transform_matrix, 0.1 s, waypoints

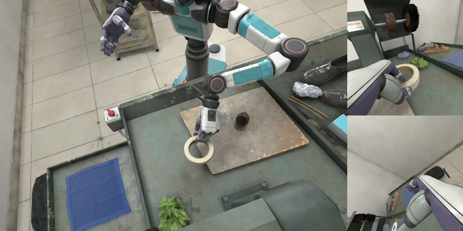R 549 -65 401, 73 67 -10, 60 -71 -38, 93, tips 15 -10 122, 21 103 119, 4 105 123, -13 105 119, -28 101 98. L 665 292 126, 42 -27 -86, -77 -61 -18, 0, tips 16 -38 122, 16 -63 122, 7 -33 70, -8 -29 64, -17 -31 57. Camera 952 431 904, -38 -30 -87, -45 89 -11
right matrix: 0.323 0.597 0.734 0.549 -0.222 -0.707 0.672 -0.065 0.920 -0.380 -0.096 0.401; gripper: 0.093; thumb: 0.015 -0.010 0.122; index: 0.021 0.103 0.119; middle: 0.004 0.105 0.123; ring: -0.013 0.105 0.119; little: -0.028 0.101 0.098
left matrix: 0.476 -0.771 0.423 0.665 -0.744 -0.610 -0.274 0.292 0.469 -0.184 -0.864 0.126; gripper: 0.000; thumb: 0.016 -0.038 0.122; index: 0.016 -0.063 0.122; middle: 0.007 -0.033 0.070; ring: -0.008 -0.029 0.064; little: -0.017 -0.031 0.057

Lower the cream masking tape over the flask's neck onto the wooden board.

right matrix: 0.322 0.595 0.736 0.549 -0.222 -0.708 0.670 -0.066 0.920 -0.379 -0.095 0.402
left matrix: 0.433 -0.808 0.399 0.607 -0.773 -0.561 -0.298 0.323 0.465 -0.180 -0.867 0.149; thumb: 0.022 -0.077 0.096; index: 0.024 -0.022 0.102; ring: -0.008 -0.029 0.063; little: -0.017 -0.031 0.058
